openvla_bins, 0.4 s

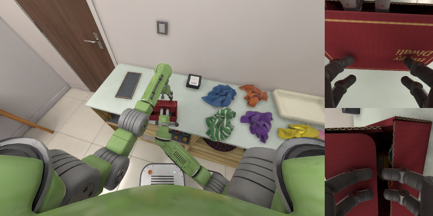R 16 38 768, 6 -46 88, -3 88 47, 12, tips 18 -16 131, 18 12 128, -18 15 130, -18 -16 131. L 5 -67 787, 1 51 86, -100 -4 3, 80, tips 18 48 146, 18 -49 147, -18 -48 147, -18 48 146. Base. Head 0 57. Camera 762, 0 -54 -84

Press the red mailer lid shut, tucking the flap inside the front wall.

127 130 127 124 131 131 36 129 128 129 128 131 130 128 128 128 128 128 128 128 130 128 128 128 128 160 128 128 129 128 128 128 128 128 128 128 128 128 128 128 128 128 128
